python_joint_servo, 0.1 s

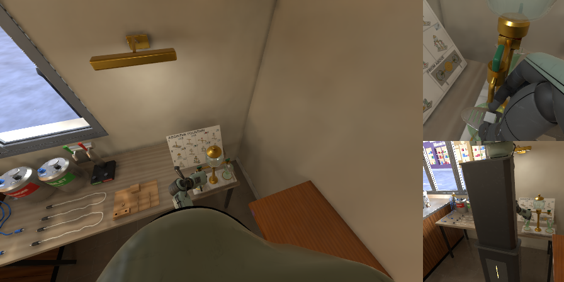R joints -8 -6 101 -40 -77 113, 538 -69 169, 49 2 -87, -2 -100 -4, 12, tips 20 34 149, 20 78 151, 8 52 84, -14 49 79. Torso joints 826. Base. Head -18 50. Camera 103 -24 1042, 61 -20 -77, -31 -95 0
arm.servo_j([-0.148, -0.110, 1.769, -0.706, -1.346, 1.968])
arm.gripper.move(0.012)
arm.move_thumb(0.020, 0.034, 0.149)
arm.move_index(0.020, 0.078, 0.151)
arm.move_middle(0.008, 0.052, 0.084)
arm.move_ring(-0.014, 0.049, 0.079)
torso.move(0.826)
base.move(0.000, 0.000, 0.000)
head.move(-0.316, 0.872)

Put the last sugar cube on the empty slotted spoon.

arm.move_thumb(0.019, 0.034, 0.149)
arm.move_middle(0.008, 0.052, 0.088)
arm.move_ring(-0.013, 0.049, 0.079)
head.move(-0.317, 0.874)
